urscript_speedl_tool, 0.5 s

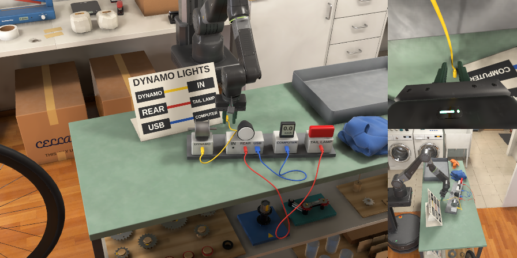R 128 1008 1454, -1 98 22, -100 0 -2, 26. Base. Camera 1041, -1 59 81, 100 1 0

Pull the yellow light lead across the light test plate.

speedl(in_tool([0.006, 0.000, 0.028, 0.01, 0.00, 0.01]), a=5)
rq_move(196)
set_base([0.000, 0.000, 0.000])
